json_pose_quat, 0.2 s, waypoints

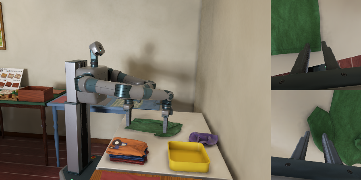R 707 -188 829, -1 0 -100, -3 100 0, 35. L 414 -143 824, 0 0 -100, 3 -100 0, 32. Base. Camera 941 -1720 1472, -28 93 -22, 96 29 2
{"right": {"position": [0.707, -0.188, 0.829], "rotation": [0.004, 0.013, -1.000, 0.000], "gripper": 0.035}, "left": {"position": [0.414, -0.143, 0.824], "rotation": [0.001, -1.000, -0.014, 0.001], "gripper": 0.032}, "base": [0.000, 0.000, 0.000]}

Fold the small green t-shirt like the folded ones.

{"right": {"position": [0.706, -0.187, 0.829], "rotation": [0.001, 0.013, -1.000, 0.000]}, "left": {"position": [0.413, -0.143, 0.824], "rotation": [-0.001, -1.000, -0.014, 0.000]}}
